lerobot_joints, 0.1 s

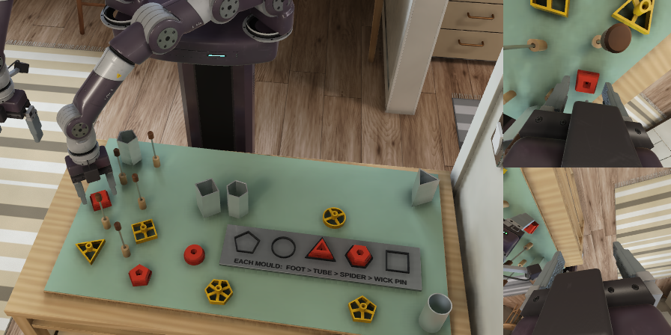R joints 25 29 20 95 0 36 -25, 432 -365 1036, 1 0 -100, -1 -100 0, 94. L joints -43 75 6 47 -9 50 80, 484 -176 903, 10 6 -99, 52 -85 0, 63. Torso joints 817. Base. Camera 1290 324 2018, -64 -9 -76, -14 99 0
{"right_j1.pos": 25.2, "right_j2.pos": 28.9, "right_j3.pos": 19.6, "right_j4.pos": 95.2, "right_j5.pos": -0.2, "right_j6.pos": 35.9, "right_j7.pos": -24.6, "right_grip.pos": 100, "left_j1.pos": -43.4, "left_j2.pos": 75.5, "left_j3.pos": 6.2, "left_j4.pos": 47.0, "left_j5.pos": -8.8, "left_j6.pos": 49.7, "left_j7.pos": 80.4, "left_grip.pos": 67, "t1.pos": 816.6, "forward.pos": 0.0, "left.pos": 0.0, "turn_left.pos": 0.0}

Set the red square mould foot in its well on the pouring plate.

{"right_j1.pos": 25.3, "right_j2.pos": 28.9, "right_j3.pos": 19.6, "right_j4.pos": 95.2, "right_j5.pos": -0.1, "right_j6.pos": 35.8, "right_j7.pos": -24.7, "right_grip.pos": 100, "left_j1.pos": -43.5, "left_j2.pos": 77.9, "left_j3.pos": 5.9, "left_j4.pos": 45.3, "left_j5.pos": -8.9, "left_j6.pos": 49.3, "left_j7.pos": 80.5, "left_grip.pos": 67, "t1.pos": 816.6, "forward.pos": 0.0, "left.pos": 0.0, "turn_left.pos": 0.0}
